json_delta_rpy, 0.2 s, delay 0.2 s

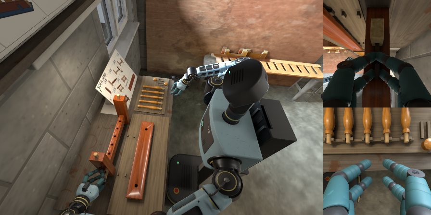R 270 -439 882, 45 0 -89, 0 -100 0, 19, tips 18 -18 131, 19 18 131, -19 17 131, -19 -17 131. L 588 220 956, -2 -83 -55, 100 -1 -1, 0, tips 19 3 130, 19 -7 130, -19 -9 130, -19 9 130. Base. Camera 313 374 1742, 3 -60 -80, -99 -12 5

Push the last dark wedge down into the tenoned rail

{"left": {"position": {"x": -1.1, "y": -0.5, "z": -0.9}, "rotation": {"roll": 2.3, "pitch": 0.3, "yaw": 0.0}}}
